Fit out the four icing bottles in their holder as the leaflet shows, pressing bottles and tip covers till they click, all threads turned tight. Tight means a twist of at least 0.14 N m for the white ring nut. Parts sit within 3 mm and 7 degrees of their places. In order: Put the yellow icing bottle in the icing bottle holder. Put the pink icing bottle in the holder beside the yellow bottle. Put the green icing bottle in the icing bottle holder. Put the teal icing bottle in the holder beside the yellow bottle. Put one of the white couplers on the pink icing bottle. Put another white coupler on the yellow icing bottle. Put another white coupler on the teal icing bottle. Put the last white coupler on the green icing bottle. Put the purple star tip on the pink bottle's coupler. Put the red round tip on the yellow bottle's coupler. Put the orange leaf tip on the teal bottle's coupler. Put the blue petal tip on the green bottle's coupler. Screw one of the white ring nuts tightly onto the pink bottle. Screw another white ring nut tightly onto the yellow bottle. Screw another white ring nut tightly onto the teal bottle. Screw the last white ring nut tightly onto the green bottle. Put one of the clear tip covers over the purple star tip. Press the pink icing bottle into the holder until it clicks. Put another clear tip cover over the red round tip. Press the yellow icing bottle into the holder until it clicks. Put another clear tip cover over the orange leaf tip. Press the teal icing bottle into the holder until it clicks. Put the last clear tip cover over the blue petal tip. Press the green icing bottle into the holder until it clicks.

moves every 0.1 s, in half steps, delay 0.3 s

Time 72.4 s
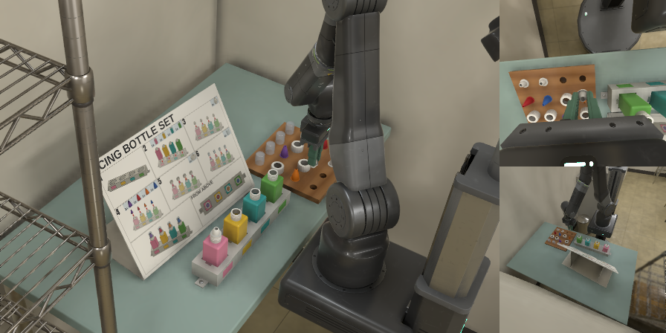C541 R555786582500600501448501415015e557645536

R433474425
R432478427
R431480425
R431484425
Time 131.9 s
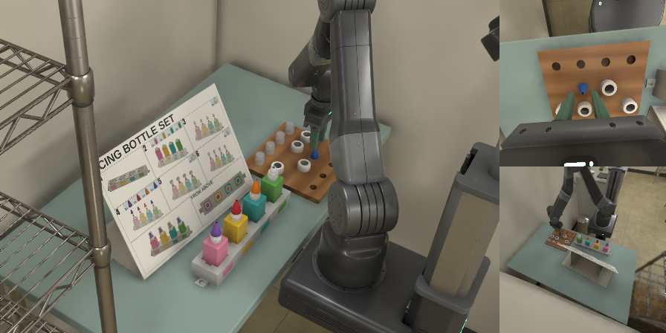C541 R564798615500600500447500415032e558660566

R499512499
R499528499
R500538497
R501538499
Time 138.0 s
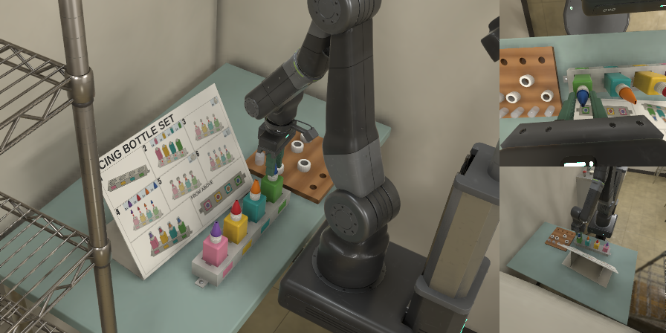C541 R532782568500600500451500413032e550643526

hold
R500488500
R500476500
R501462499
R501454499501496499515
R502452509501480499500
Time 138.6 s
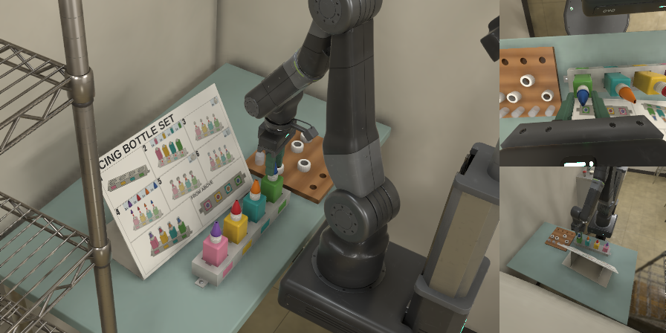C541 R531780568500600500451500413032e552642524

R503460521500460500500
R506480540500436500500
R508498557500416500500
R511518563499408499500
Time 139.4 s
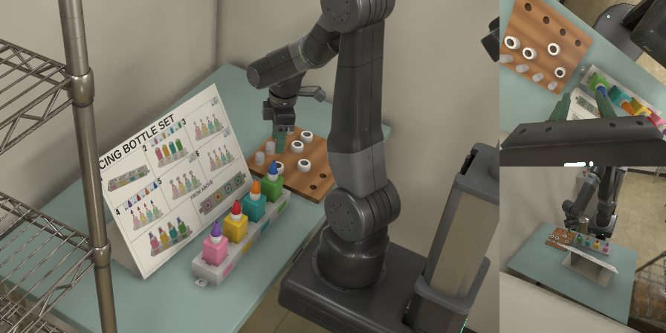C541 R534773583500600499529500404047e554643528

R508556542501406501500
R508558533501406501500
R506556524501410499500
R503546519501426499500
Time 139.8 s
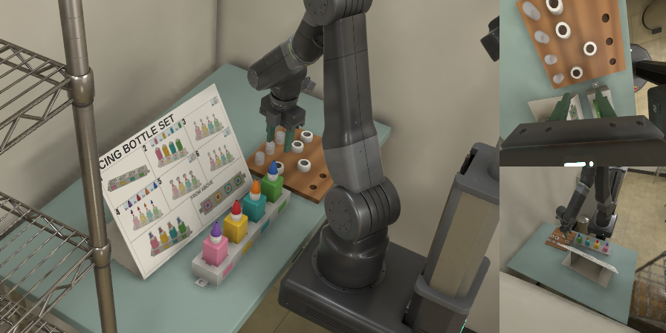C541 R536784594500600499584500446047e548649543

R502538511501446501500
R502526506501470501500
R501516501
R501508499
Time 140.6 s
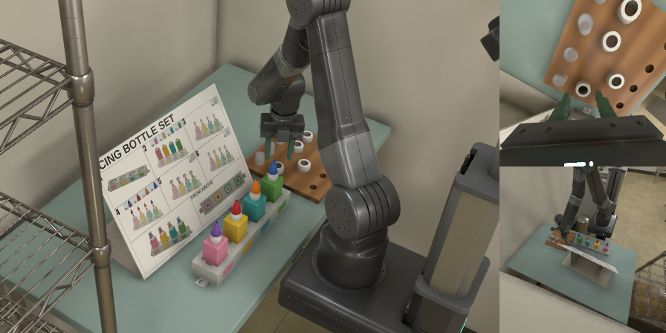C541 R537798599500600500600500502047e543657556

R500498497
R502496496
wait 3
R500514497
R503528497
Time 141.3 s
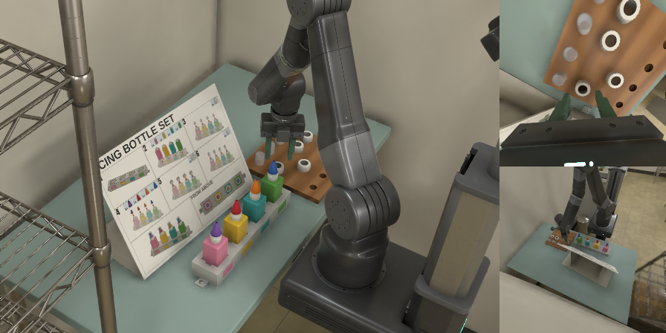C541 R537797599500600500600500502047e543657555

R501538499
R501538499
R500532497
R500522497
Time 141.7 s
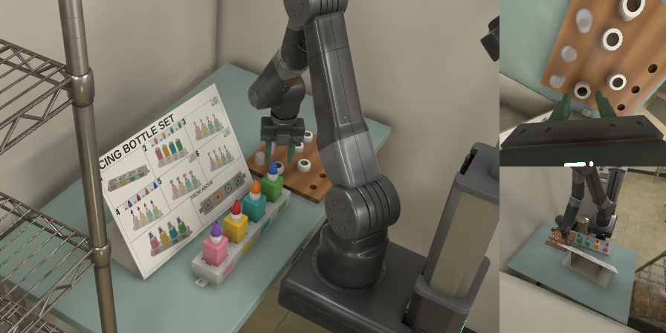C541 R537803599500600500600500502047e541660559

R500510497
hold
hold
R501498499500500500460
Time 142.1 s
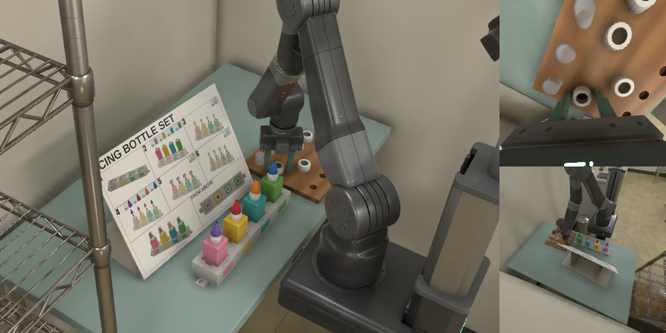C541 R537808599500600500600500502047e539664563

R500498500500500500460
R499498499500500500460
R500500497
hold
R501498499500500500490
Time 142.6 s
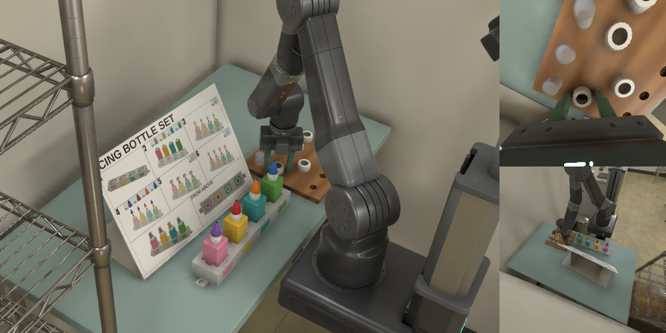C541 R537808599500600500600500502047e539664563

R500498497500500500490
R500500497500500500490
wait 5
R501484499
R500464497
R498436491501492499500
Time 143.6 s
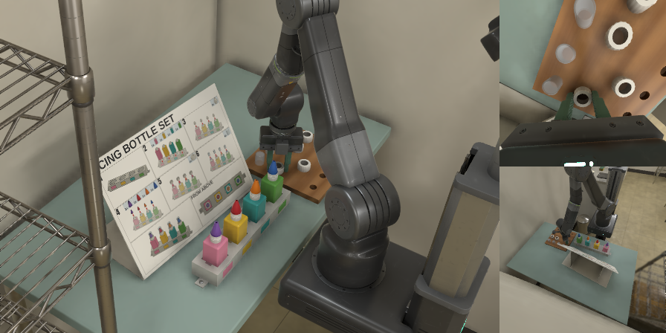C541 R537808599500600499600500502034e539664563

R495414483500482500500
R489404470500470500500
R481404458500462500500
R474412443500460500500
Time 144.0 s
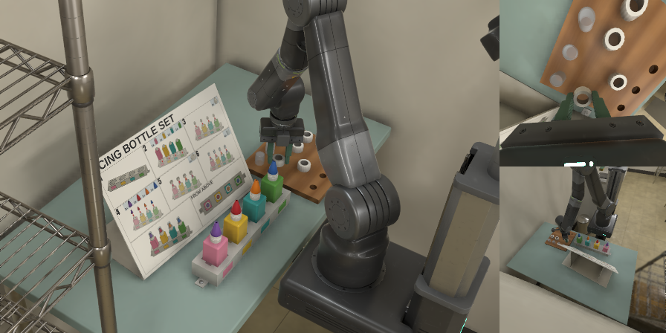C541 R537796597500600500600500509034e543656553

R470422430500458500500
R465434421499458501500
R462444416499460501500
R458454411499462501500
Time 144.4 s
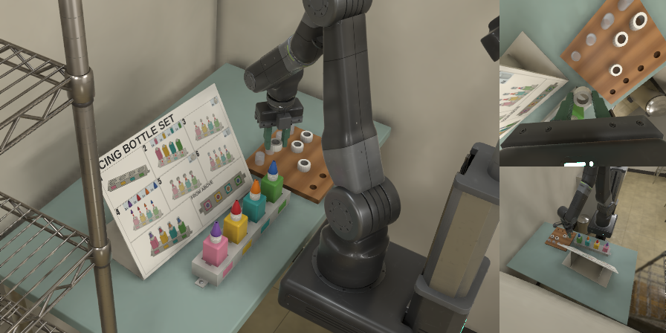C541 R531777586500600501593500537034e551645532

R457462407497464500500
R457472404499464499500
R456478403499462501500
R455486401499460501500
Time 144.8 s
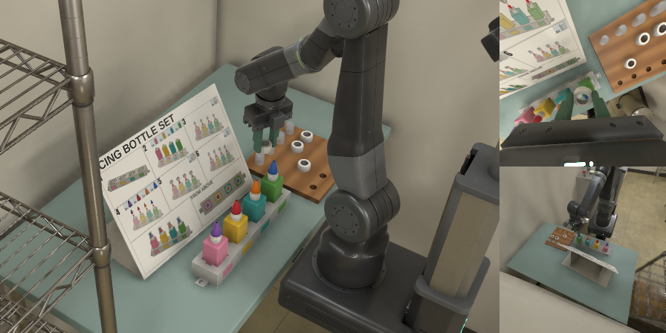C541 R523766567500600500578500562034e558640515

R455492401499458501500
R455500401497458500500
R455506401497458500500
R453514402499458501500
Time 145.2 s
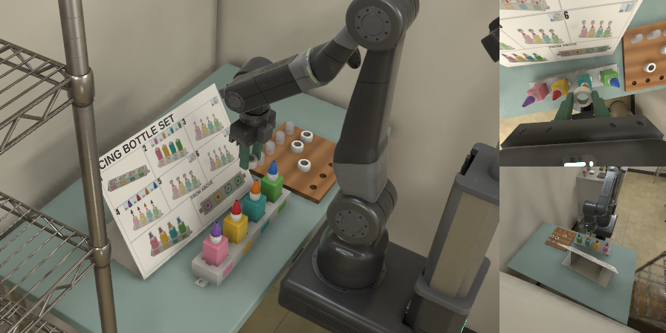C541 R513762546500600501556499583034e565638506

R455520404499460501500
R460528413497464500500
R466532426497472500500
R475530450497484503500
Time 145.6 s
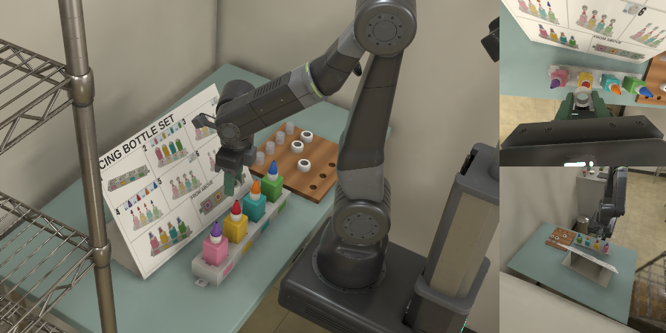C541 R504765525500600501528499596034e563639503

R485522471499492501500
R494512487
hold
hold
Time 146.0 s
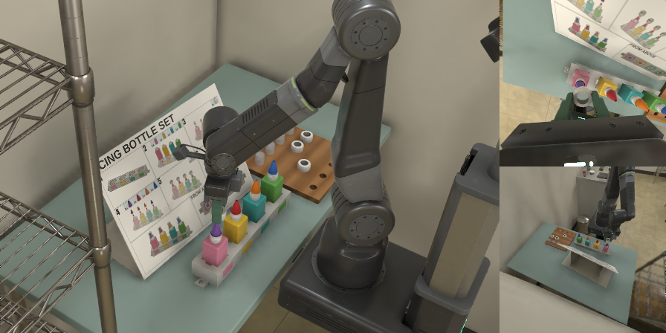C541 R499771514500600500514500599034e555640501

hold
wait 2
R500502503
hold
hold
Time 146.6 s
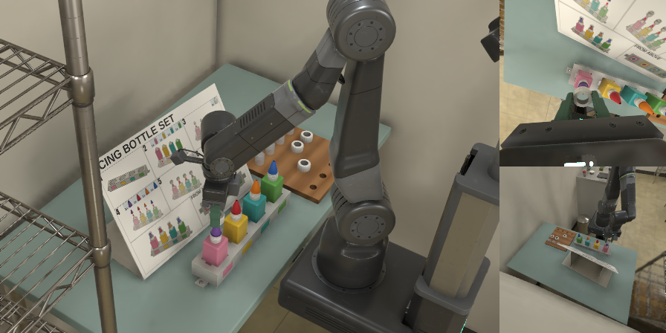C541 R498771513500600500514500599034e554640501

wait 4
R503510500
R504520502
R501530501
R501536501
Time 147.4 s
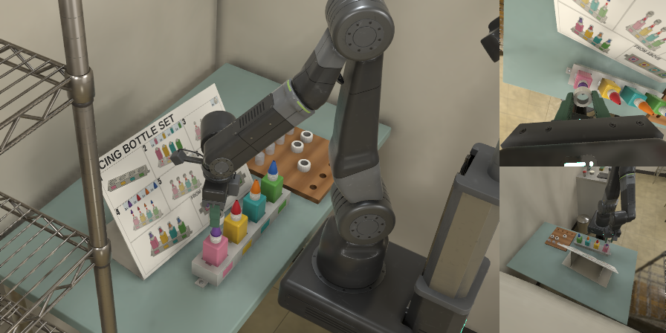C541 R498772513500600500514500599034e553640501

R501532499
R500524500
R501518501
R501516501
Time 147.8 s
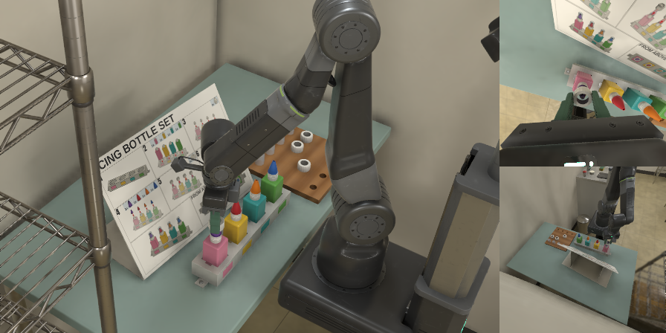C541 R499779513501600500514500599034e545642500

R501514499
R501512499
R501506501
hold
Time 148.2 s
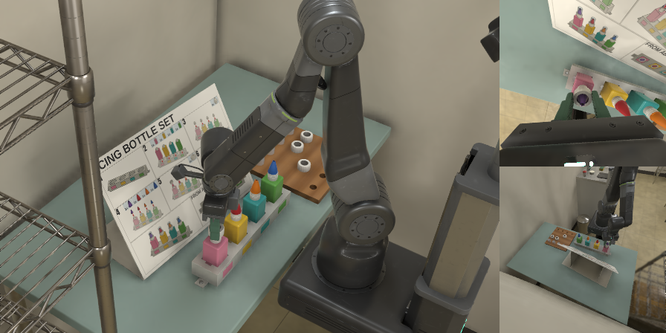C541 R498783513500600500514500599034e540643500

hold
R501504501500522500500
R500504500500548500500
R500504500500574500500
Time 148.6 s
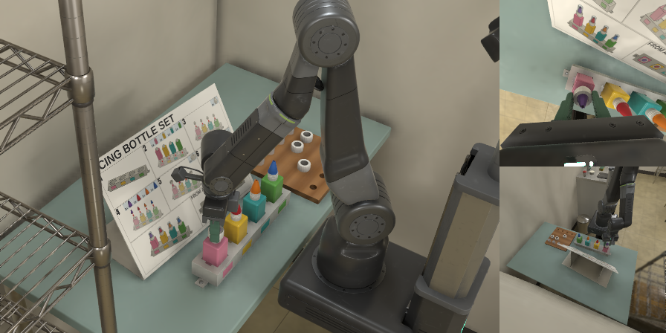C541 R498783513500600500514500599034e540643500

R500504500500594500500
R500504500500604500500
R500504500500606500500
R500504500501606501500
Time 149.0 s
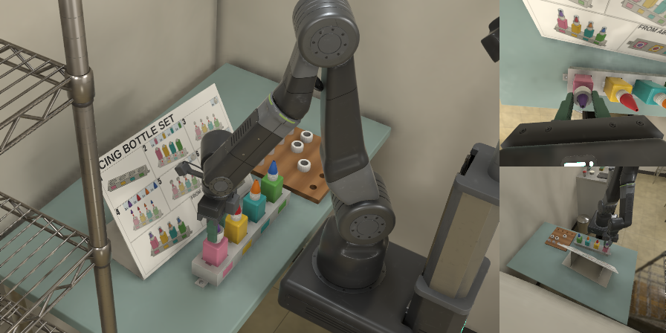C541 R498784513500600500552500585034e540643500

R500504500500606500500
R500504500500606500500
R500504500500606500500
R501504501500606500500
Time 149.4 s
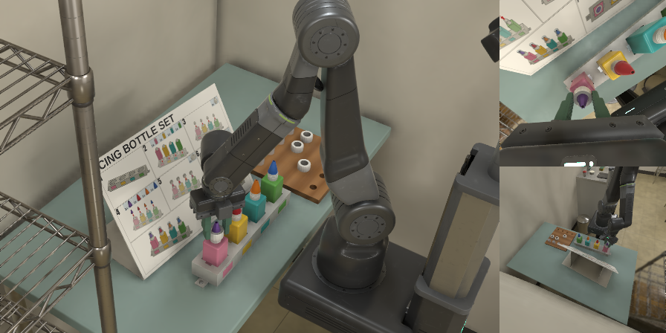C541 R498784513500600500597500524034e540643500

R501504501500606500500
R501504501500606500500
R501504501500606500500
R501504501500606500500
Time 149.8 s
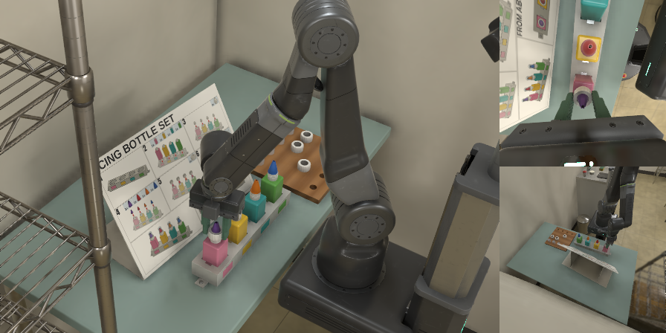C541 R498784513500600500586500449034e540643500

R501504501500606500500
R501504501500606500500
R501504501500606500500
R501504501500606500500
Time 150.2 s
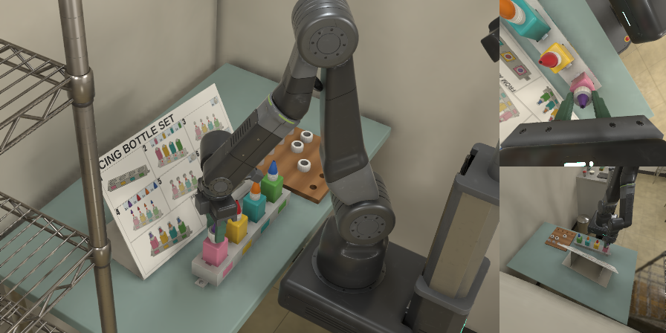C541 R498784513500600500525500403034e539644500

R503504503500606500500
R503504503500606500500
R501504501500606500500
R503504500500606500500
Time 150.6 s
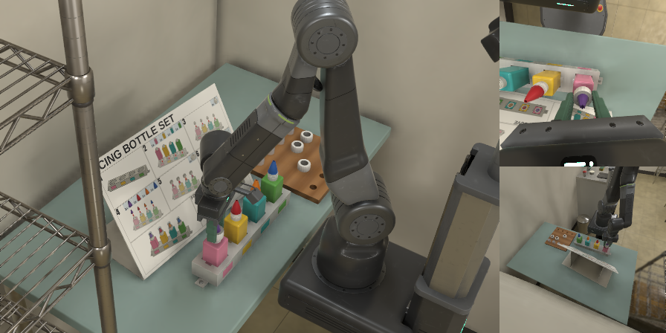C541 R498784514500600500450500414034e539644500

R503504500500606500500
R503504500500606500500
R503504500500606500500
R503504500500606500500
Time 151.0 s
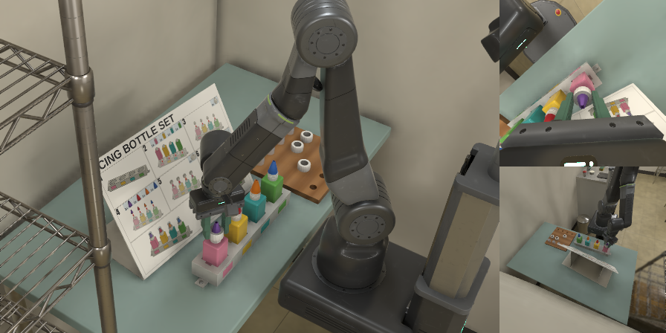C541 R498784514500600500403500474034e539644500

R503504500500608500500
R503504500500608500500
R503504500500602500500
R503504500500584500500
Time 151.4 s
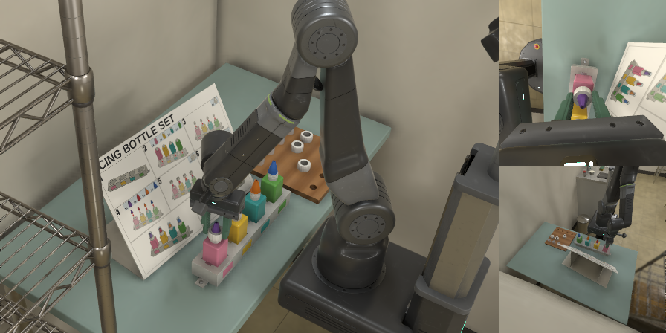C541 R498784514500600500413500550034e539644500

R501504499500562500510
R503504500500534500500
hold
hold
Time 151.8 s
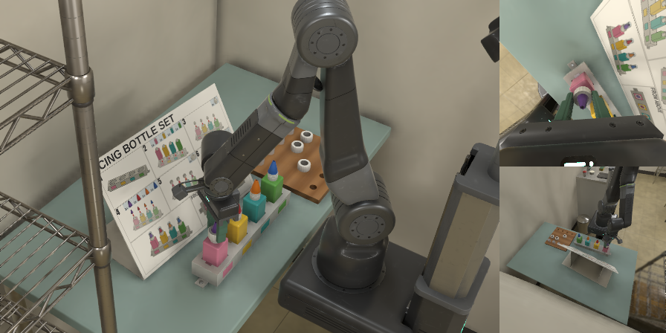C541 R498784514500600500464500593034e539644500

R500500500500496500500
R500498500500478500500
R500498500500456500500
R500498500500430500500
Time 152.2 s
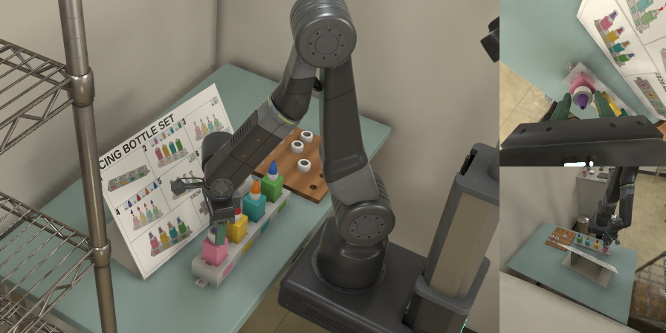C541 R499785514500600500473500596044e539644500

R500500500500410500500
R501500501500400500500
R501500501500396500500
R500498500500396500500
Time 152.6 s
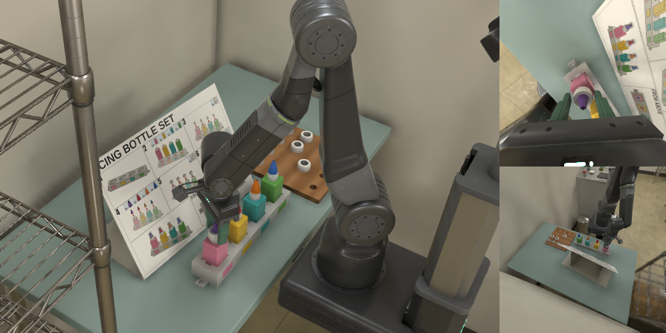C541 R498784513500600500437500578044e539644500

R500498500500398500500
R501500501500398500500
R501500501500398500500
R500500500500398500500
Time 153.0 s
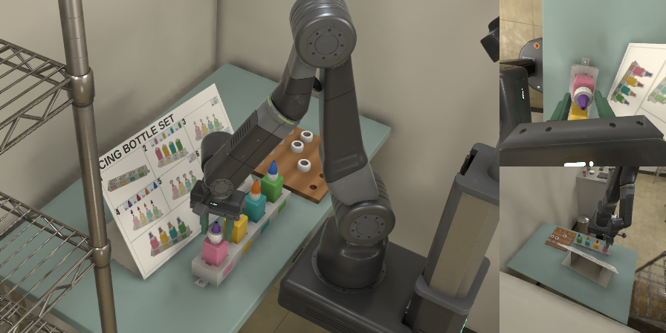C541 R498784513500600500401500512044e539644500

R500498500500398500500
R503498500500396500500
R503500500500396500500
R500500500500398500500
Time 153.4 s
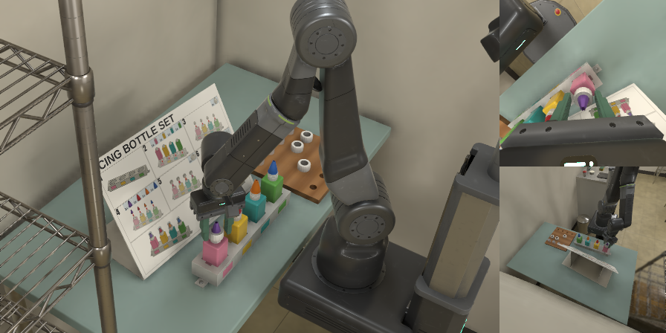C541 R498784514500600500420500440044e539644500

R500500500500398500500
R500498500500398500500
R501498501501398499500
R501500501501398499500
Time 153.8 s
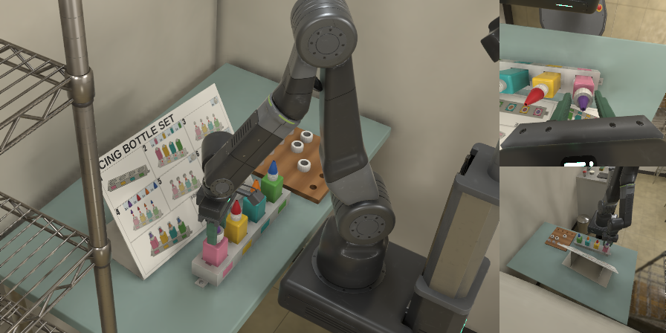C541 R498784513500600500484500401044e539644500

R500500500500396500500
R500500500500396500500
R501498501500398500500
R503498500500398500500
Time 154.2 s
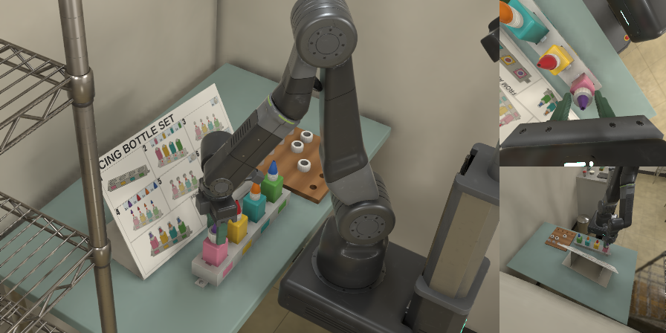C541 R498784514500600500557500418044e539644500

R500498500500398500500
R500500500500398500500
R501500501500398500500
R503500500500396500500
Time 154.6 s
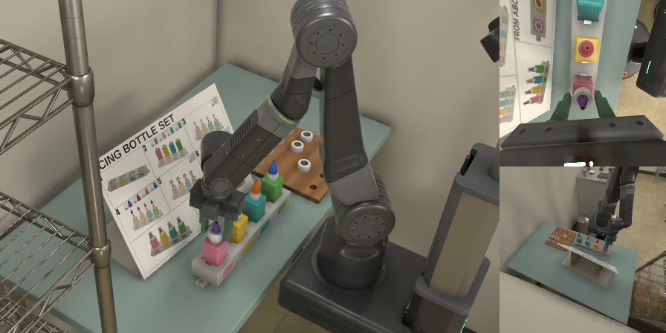C541 R498784513500600500598500481044e539644500

R501500499500396500500
R500498500500398500500
R501498501500402500500
R501500501500418500500
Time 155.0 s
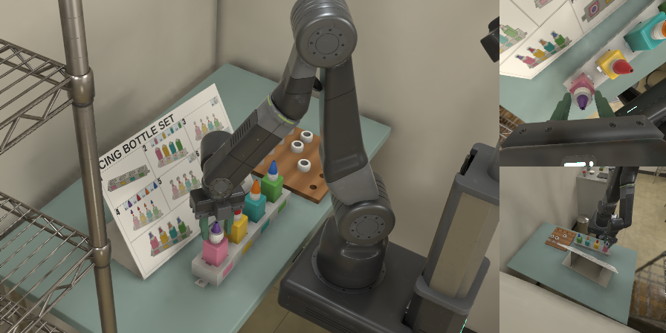C541 R498784513500600500584500555044e539644500

R501500501500442500460
R500500500499468501460
R500498500499490501460
hold
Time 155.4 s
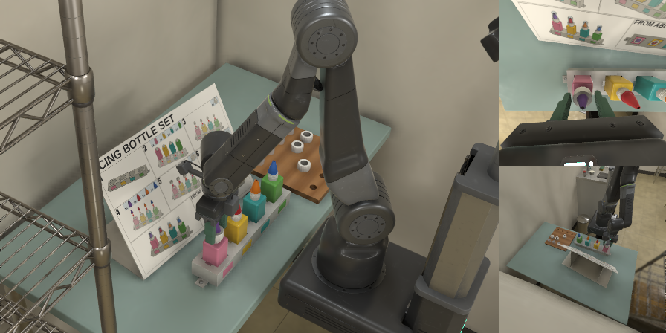C541 R498784514500600500533500594044e539644500

R503498500500500500465
hold
hold
hold
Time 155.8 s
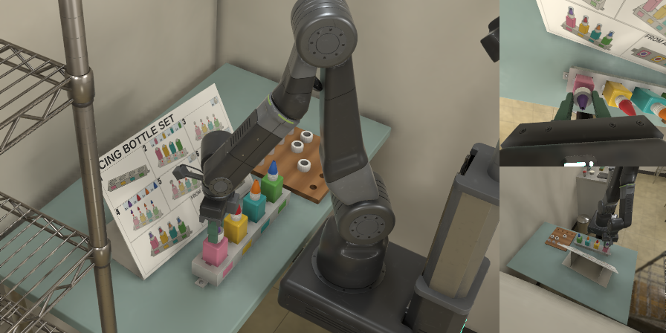C541 R498784513500600500524500597034e539644500

R501500501500522500500
R501500501500546500500
R501500501500572500500
R503500500500592500500
R503500500500602500500
R501500501500602500500
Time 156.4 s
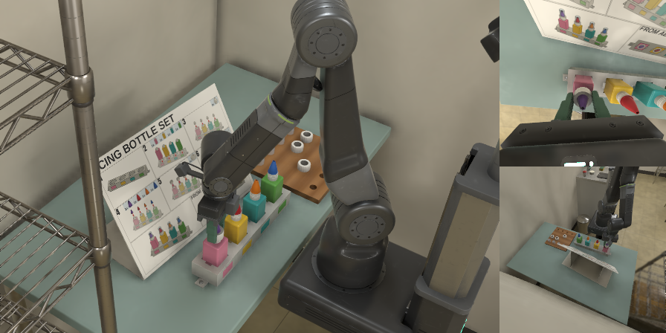C541 R498784513500600500546500589034e539644500

R501500501500602500500
R501500501500604500500
R500500500500604500500
R500500500500602500500
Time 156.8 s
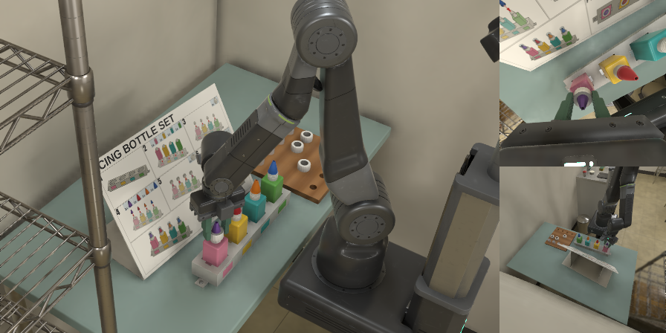C541 R498784514500600500594500534034e539644500

R501500501500602500500
R501500501500604500500
R501500501500604500500
R501500501500602500500
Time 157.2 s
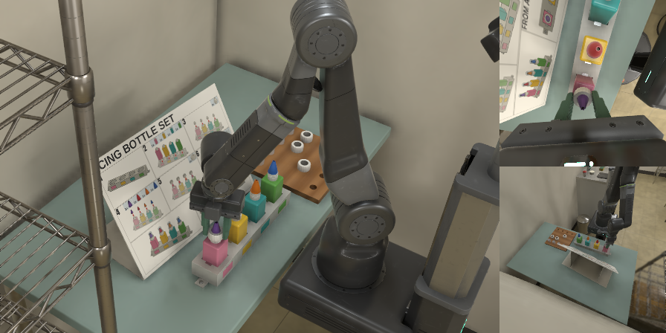C541 R498784514500600500591500459034e539644500

R500500500500602500500
R500500500500604500500
R501500501499604501500
R501500501499602501500
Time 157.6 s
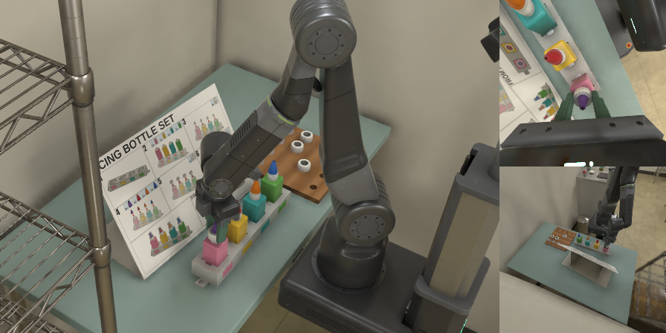C541 R498784513500600500537500407034e539644500

R500500500500602500500
R500500500500602500500
R500500500500602500500
R501500501500604500500
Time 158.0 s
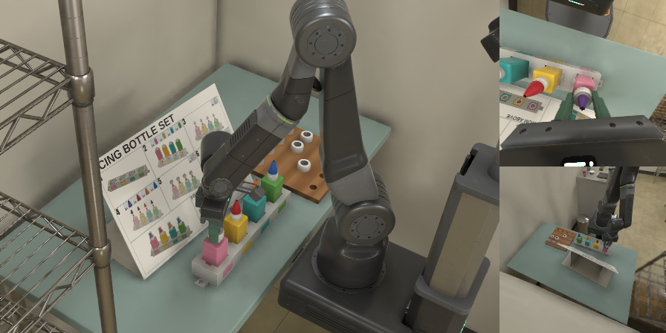C541 R498784514500600500462500408034e539644500

R501500501500604500500
R503500500501604501500
R503500500501602501500
R501500501500602500500
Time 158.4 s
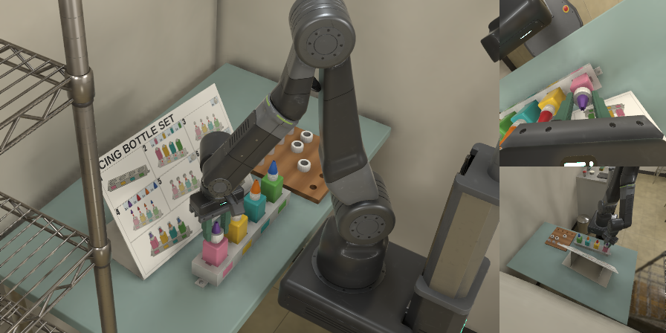C541 R498785513501600500408500460034e538644500

R501500501500604500500
R501500501500604500500
R501500501500602500500
R501500501500598500500
